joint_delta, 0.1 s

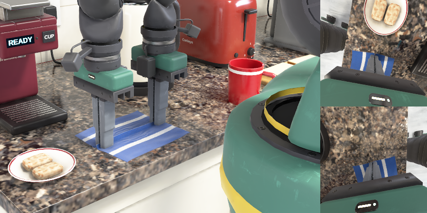R joints -6 66 20 72 -25 47 -66, 574 -37 924, 0 0 -100, -99 -13 0, 2. L joints 15 67 41 84 -53 49 -39, 556 103 923, 0 0 -100, 99 13 0, 2. Torso joints 776. Camera -108 515 1325, 71 -58 -39, -63 -78 2

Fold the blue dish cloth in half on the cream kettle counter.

R544520579500404519552498 L500505499497499499498499
